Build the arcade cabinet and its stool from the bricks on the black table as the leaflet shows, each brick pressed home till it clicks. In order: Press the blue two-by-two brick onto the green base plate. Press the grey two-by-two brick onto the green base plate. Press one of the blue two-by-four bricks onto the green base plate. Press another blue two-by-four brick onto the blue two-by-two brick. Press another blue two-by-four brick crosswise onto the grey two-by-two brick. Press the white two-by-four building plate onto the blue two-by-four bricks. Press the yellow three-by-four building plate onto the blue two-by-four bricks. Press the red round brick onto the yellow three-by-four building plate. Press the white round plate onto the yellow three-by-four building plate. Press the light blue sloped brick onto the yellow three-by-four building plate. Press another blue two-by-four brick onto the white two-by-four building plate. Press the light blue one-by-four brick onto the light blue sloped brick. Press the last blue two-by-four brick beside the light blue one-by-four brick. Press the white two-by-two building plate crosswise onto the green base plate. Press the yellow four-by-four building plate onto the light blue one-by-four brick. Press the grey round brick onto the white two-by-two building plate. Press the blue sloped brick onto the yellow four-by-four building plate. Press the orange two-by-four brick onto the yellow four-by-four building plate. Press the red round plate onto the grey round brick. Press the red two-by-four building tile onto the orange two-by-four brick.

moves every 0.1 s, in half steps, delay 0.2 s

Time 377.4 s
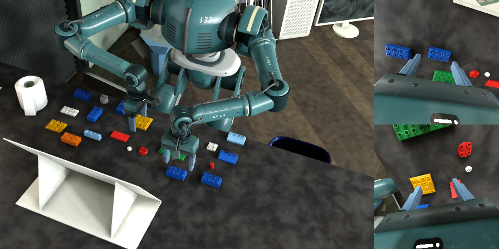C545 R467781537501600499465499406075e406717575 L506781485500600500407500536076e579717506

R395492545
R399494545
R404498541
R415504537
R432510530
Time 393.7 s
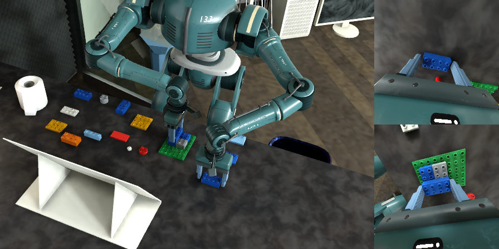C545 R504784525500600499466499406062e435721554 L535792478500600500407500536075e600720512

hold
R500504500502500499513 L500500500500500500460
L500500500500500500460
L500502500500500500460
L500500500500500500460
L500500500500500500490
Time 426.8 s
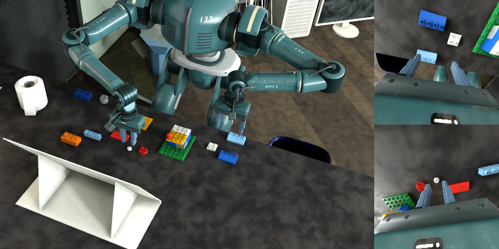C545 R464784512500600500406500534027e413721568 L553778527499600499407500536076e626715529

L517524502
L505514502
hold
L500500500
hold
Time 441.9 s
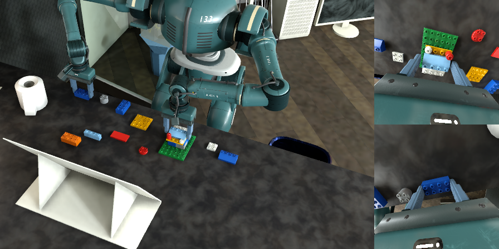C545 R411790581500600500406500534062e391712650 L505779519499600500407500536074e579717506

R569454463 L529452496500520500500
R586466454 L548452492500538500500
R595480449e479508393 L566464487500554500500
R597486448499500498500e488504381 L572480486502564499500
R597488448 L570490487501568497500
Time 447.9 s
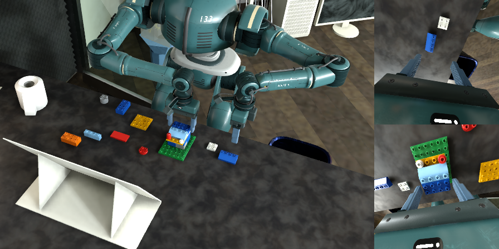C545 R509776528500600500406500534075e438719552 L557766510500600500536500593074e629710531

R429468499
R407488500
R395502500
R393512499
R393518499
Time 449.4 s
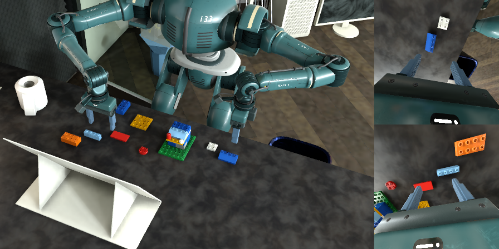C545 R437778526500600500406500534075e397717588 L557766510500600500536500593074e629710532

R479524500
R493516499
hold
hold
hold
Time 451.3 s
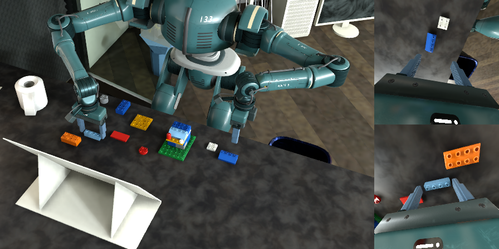C545 R430789525500600500406500535075e395721591 L557766510500600500536500593074e629711531

R498504501
hold
hold
R500500500500500500460
R500500500500500500460
R500500500500500500460
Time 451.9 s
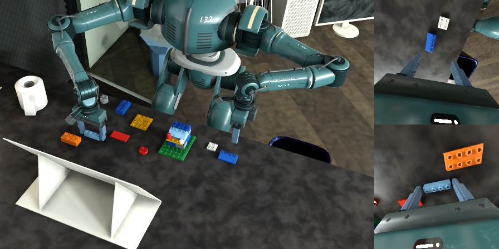C545 R429791525500600500406500535075e395722591 L557766510500600500536500593074e629711531

R500500500500500500460
R502498499500500500490
R506488499500500500490
R513476500500500500490
R533468498
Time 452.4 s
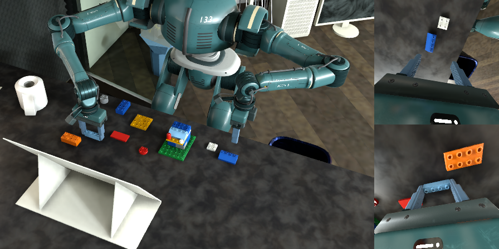C545 R430791525500600500406500535062e395722591 L557766510500600500536500593074e629711531

R554466496
R576464493500498500500
R592464494
R598466493
R601470493
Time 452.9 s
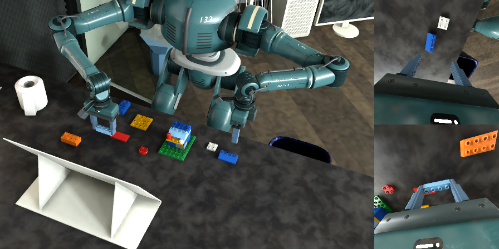C545 R443782525500600500406500534062e398719586 L557766510500600500536500593074e629711531

R603470492
R604468494
R602468495
R601470493
R603470492e565480444
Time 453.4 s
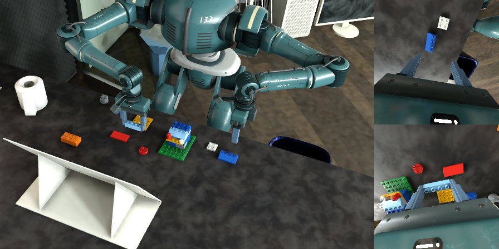C545 R470774524499600500406500534062e409717571 L557766510500600500536500593074e629711531

R603470492
R599474494
R592482494
R577500495
R557516496
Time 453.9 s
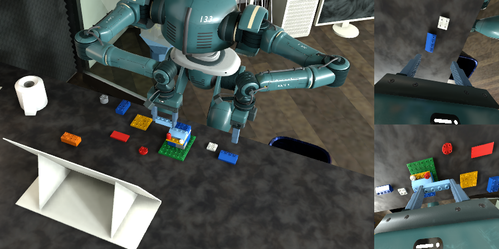C545 R494767522499600500406499534062e427713557 L557766510500600500536500593074e629711531

R531526499
R511526499
R502516499
R500506500
hold
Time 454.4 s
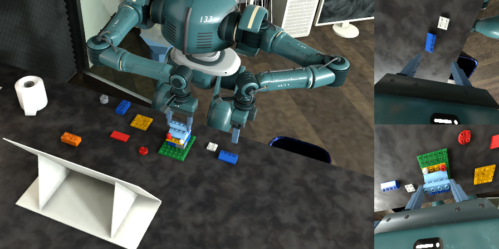C545 R507771522500600500406500534062e438715552 L557766510500600500536500593074e629711531

hold
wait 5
R500504500500498500500
R499506498
R499506498
R500504500
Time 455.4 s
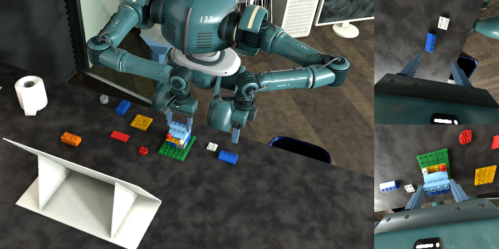C545 R507771522500600500406500533062e438716552 L557766510500600500536500593074e629711531

hold
R500502500
R500504500
R500506500
R500510500
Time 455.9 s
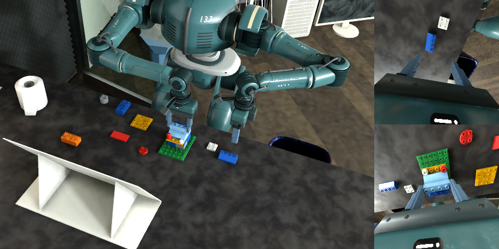C545 R507772522500600500406500533062e438716552 L557766510500600500536500593074e629711531

R500514500
R500518500
R500520500
R500516500
hold
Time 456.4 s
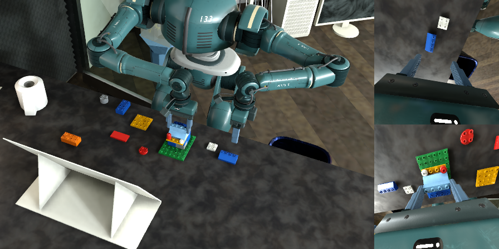C545 R507774522500600499406500533062e438717552 L557766510500600500536501593074e629711531

R500510500
R500504500
hold
hold
R500502500500500500513
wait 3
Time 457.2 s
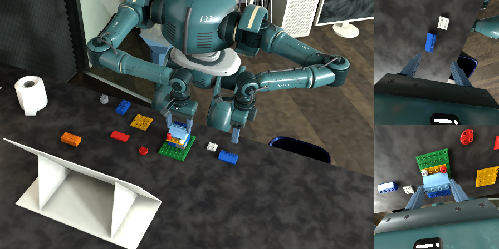C545 R507774522500600499406500533063e438717552 L557766510500600500536500593074e629711531

hold
hold
R500492500
R500478500
R492464507500496500500
R478456519500488500500
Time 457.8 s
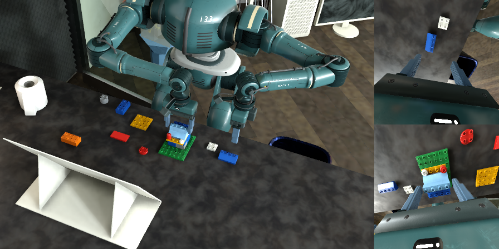C545 R507773522500600500406500533075e438717552 L557766510500600500536500593074e629711531

R457464534502474499500
R436484550500458500500
R426504560500444500500
R427516562500438500500
R429522559501434502500
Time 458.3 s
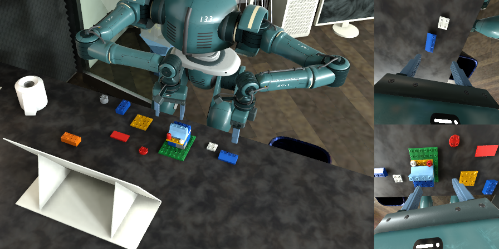C545 R498765528500600499401500515075e428713556 L557766510500600500536500593074e629711531

R432522555501434502500
R434522554500434500500
R435522553500434500500
R434522554501434502500
R430522556501434502500
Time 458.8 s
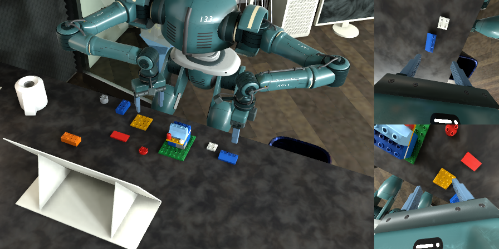C545 R478770545500600499413500451075e409715571 L557766510500600500536500593074e629711532

R429524559503436501500
R429526559502442499500
R435528553500452500500
R446530543501464502500
R462530530501476502500
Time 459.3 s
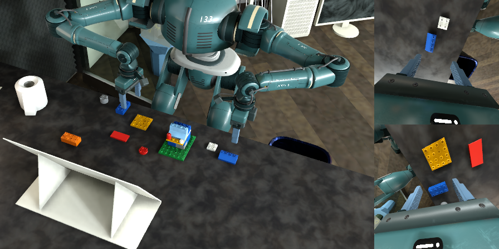C545 R459777560501600499453500412075e394717594 L557766510500600500536500593074e629711532

R479528516
R490522507
Re500496500
R500502500
hold
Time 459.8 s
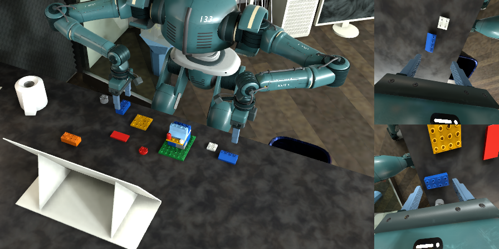C545 R452784565500600500466500406075e390719607 L557766510500600500536500593074e629711531

hold
R500508500
R500518500
R500526500
R500528500
R500524500
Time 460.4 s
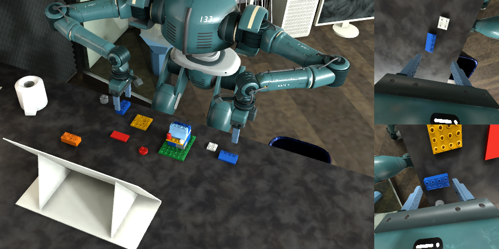C545 R452785565500600500466500406075e390719607 L557766510500600500536500593074e629711531

R500518500
hold
R500504500
hold
R500500500
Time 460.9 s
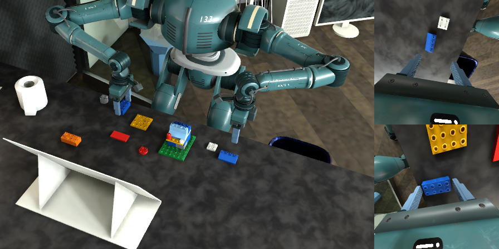C545 R452791565500600500466500406075e390721606 L557766510500600500536500593074e629711531

R500500500500500500460
R500500500500500500460
R500500500500500500460
R500500500500500500460
R502498499500500500490
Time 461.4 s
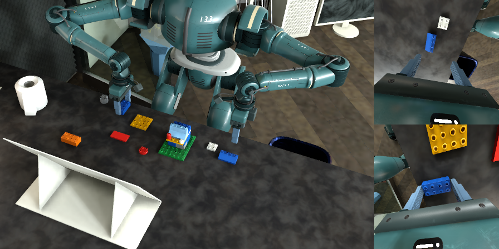C545 R452791565500600500466500406064e390721606 L557766510500600500536500593074e629711531

R505486497500498500490
R512474493500496500490
R527466483500486500500
R546460471500474500500
R564458463500458500500
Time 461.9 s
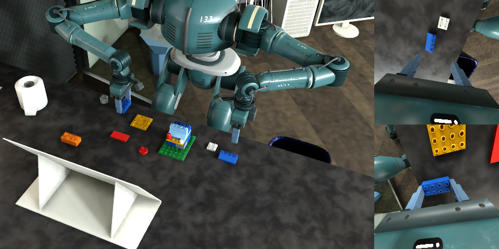C545 R453788565501600500467500406062e390721605 L557766510500600500536500593074e629711531

R577458457500444500500
R580460455500436500500e552476399
R578464456500434500500
R573466458500434500500
R569468460502434499500
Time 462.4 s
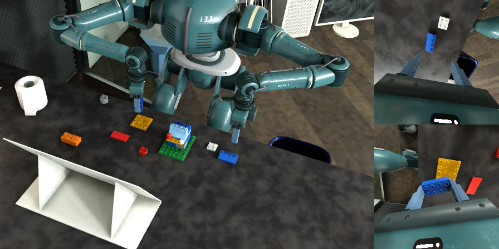C545 R470777555500600500508500400062e400717582 L557766510500600500536500593074e629711531

R569468460501434497500
R571466459499434498500
R574466456497434499500
R577466454500436500500
R580476450500442500500
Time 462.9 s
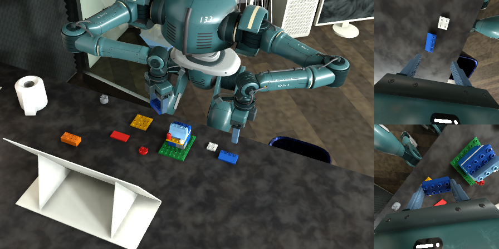C545 R487770546500600500559500420062e416712564 L557766510500600500536500593074e629711531

R574488449499450498500
R553512455499464498500
R530532463497480499500
R512540475497492499500
R502532487
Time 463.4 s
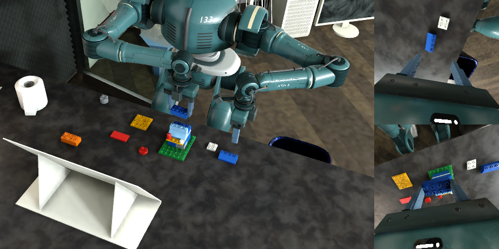C545 R508765532499600500593501463062e436710553 L557766510500600500536500593074e629711531

R497518495
hold
hold
hold
hold
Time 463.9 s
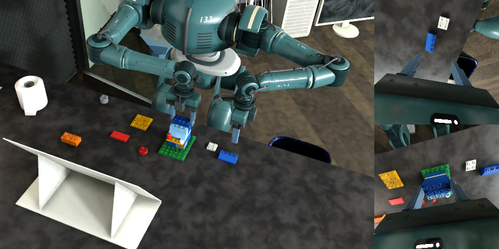C545 R510771529500600499594500466062e438713552 L557766510500600500536500593074e629711531

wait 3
R498504496
R497506495
R497506495
R498504496500498500500
hold
R500502500
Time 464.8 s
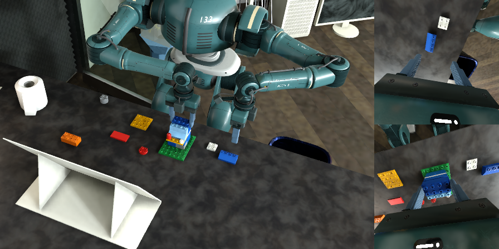C545 R509772528500600499594500466062e438714552 L557766510500600500536500593074e629711531

R500504500
R500506500
R500512500
R500518500
R500524500
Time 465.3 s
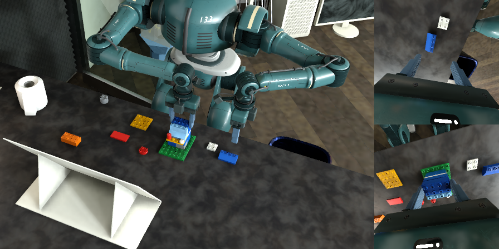C545 R509773528500600499594500467062e438714552 L557766510500600500536500593074e629711531

R500530500
R500526500
R500524500
R500516500
R500506500
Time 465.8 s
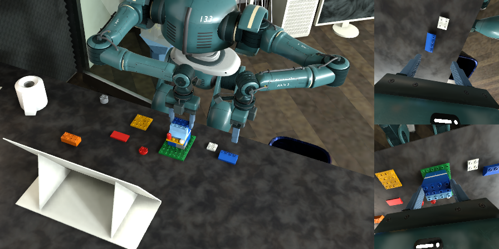C545 R509774528500600499594500467062e438715552 L557766510500600499536501593074e629711531

R500504500
hold
hold
hold
R500502500500500500512 L500500500500500500469
hold
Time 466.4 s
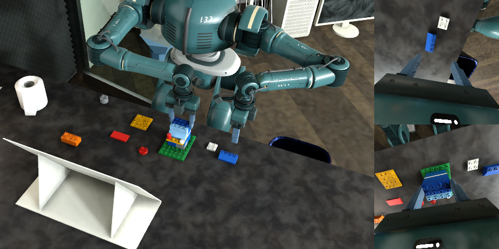C545 R509774528500600499594500467062e438715552 L557766510500600500536500593074e629711531

hold
R500496500 L498502501
R500484500 L490504503
R496468502502502499500 L478510510
R481456510502508499500 L463522515
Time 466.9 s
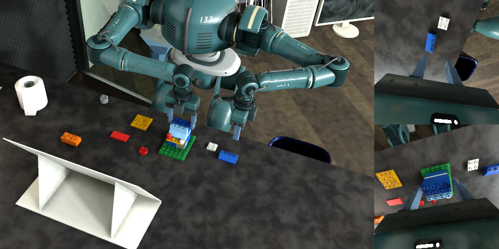C545 R509774528500600499594500467074e438715552 L557766510500600500536500593044e629711531

R459450520500514500500 L451532519
R433460532500526500500 L443542524e450512459
R412476543501538502500 L438546524e445514457
R399490550501546502500 L447548520e449516464
R398500551500552500500 L460544515
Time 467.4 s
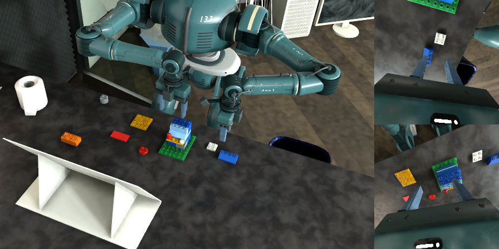C545 R498763533500600499588500453074e429709556 L545774515500600500536500593043e621713524

R398504551500556500500 L476536511
R396506551503560501500 L489528506
R396506551503562501500 L496516502
R398506551501564502500
R398506551500564500500e440498616
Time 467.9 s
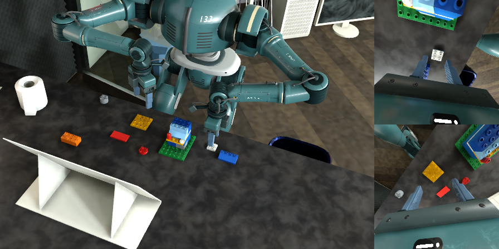C545 R473762544500600499559499419074e405709576 L537783518500600500536500593043e612717517

R396504551502562499500e449496625
R396504551503558501500
R396504551501556502500
R399504550501550502500
R405504547501542502500
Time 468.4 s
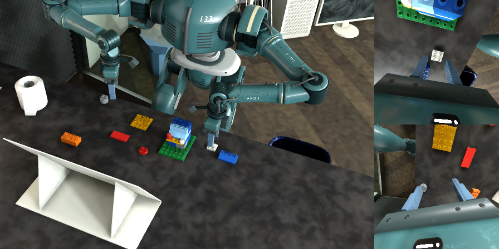C545 R446764558500600500505500400074e389709607 L537784518500600500536500593043e612718517

R417504540501532502500
R431506533500524500500
R450506525500516500500
R468506517501508502500
R484504509
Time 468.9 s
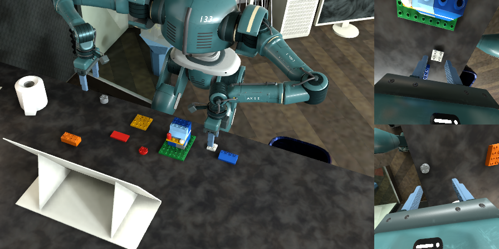C545 R421765569500600500468500405074e388711636 L537784518499600500536500593043e612718517

hold
R500500500500500500500
hold
L500502500
L500510500
L500518500
L502526499
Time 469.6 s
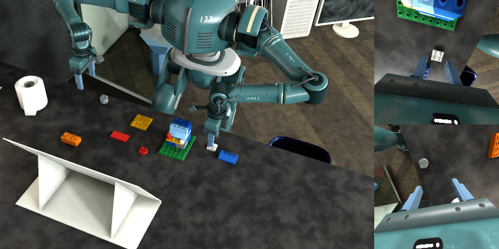C545 R418766571500600500466500406074e389711640 L537784518500600500536500593043e612718517

L502530499
L500526500
L498520501
L500510500
hold
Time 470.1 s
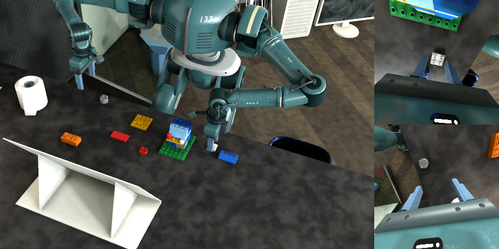C545 R418766571500600500466500406074e389711640 L537790518500600500536500593043e611721517

hold
hold
L500500500500500500460
L500500500500500500460
L500500500500500500460
hold
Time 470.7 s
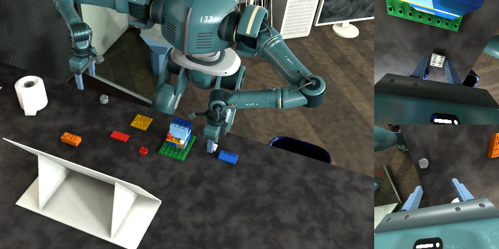C545 R418766571500600500466500406074e389711640 L537792518500600500536500593041e611721517

hold
hold
R505502497500498500500 L500492500
R518502491500494500500 L500478500
R534504484500484500500 L497458499500502500500
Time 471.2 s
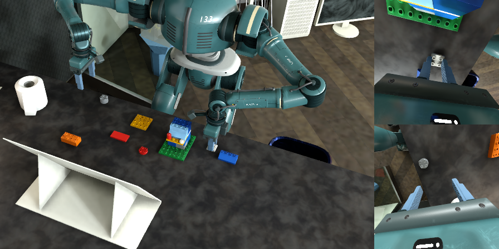C545 R418766571500600500466500406074e389711640 L537792518500600500536500593025e611721517

R552508479500468500500 L492438498500506500500
R565514474500454500500 L480426493500522500500
R572518468500442500500e496500420 L466424484502546499500e471462479
R572518468500436500500e500498416 L454438477502562499500
R568516470500434500500 L446456475500568500500
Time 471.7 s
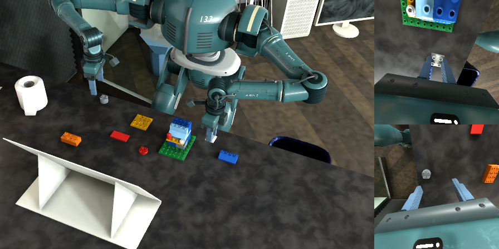C545 R431768566499600500493500400074e387712629 L534777517499600500547501588025e610716516

R567518473499432498500 L443472474500570500500
R565518474499432498500 L442482472500570500500
R564516472500434500500 L442488472498570501500
R566516471500434500500 L442494472498570501500
R571518471500434500500e531506415 L438500474498572501500
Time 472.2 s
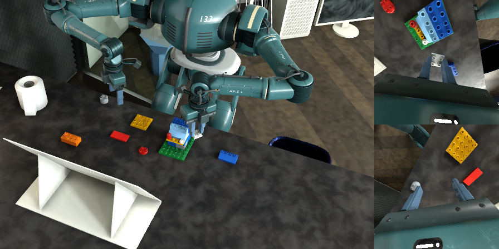C545 R449773558500600500553500415074e389713607 L519767509500600501590500543025e596711510

R572522470499436498500 L436510473498572501500e436500487
R568524470499444498500 L439528479498568501500e440508494
R559528475500456500500 L446554488500564500500e445524495
R545530483500472500500 L464572501500548500500e461532499
R527528490500486500500 L485574510498524501500
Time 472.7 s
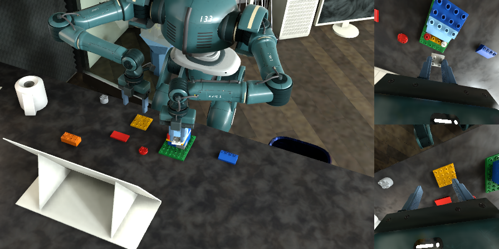C545 R467778551500600500590500457074e398715585 L503771503500600500598500480025e580711506

R511520494 L499562514
R504510498 L502546512
L502528508
L502512504
hold
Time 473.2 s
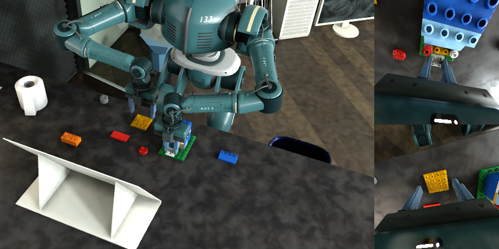C545 R472783549499600500594500466074e403719578 L500787505500600500594500465025e575719506

hold
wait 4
L502502504
L504504507
L503504510
L503504510
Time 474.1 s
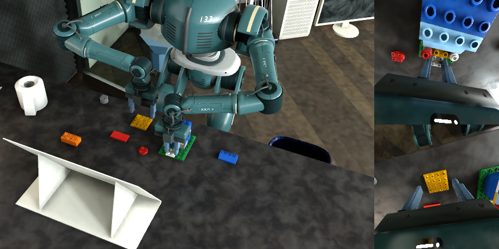C545 R472783549500600500594500466074e403719578 L500788506500600500594500465025e575720506

L504504507
L502502504
L501502502
hold
L500504500
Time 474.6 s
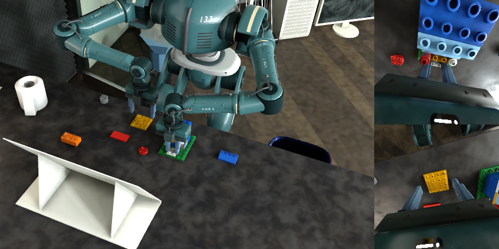C545 R472783549500600500594500466074e403719578 L501789508500600500594500465025e576721507

L500506500
L500510500
R500502500 L500514500
R500510500 L500518500
R500518500 L500520500
